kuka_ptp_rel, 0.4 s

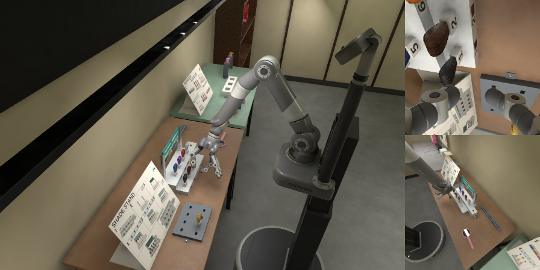R joints 8 33 7 122 -103 -36 -59, 560 136 1004, 20 53 -83, -97 -1 -24, 29, tips 0 -27 176, 30 125 157, 0 25 178, -30 125 157. Torso joints 883. Base. Camera 76 1270 2100, 31 -75 -58, -92 -40 3

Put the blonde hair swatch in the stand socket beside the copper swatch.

PTP_REL {A1 -3.78, A2 -1.69, A3 8.07, A4 6.01, A5 10.90, A6 10.25, A7 -8.44}
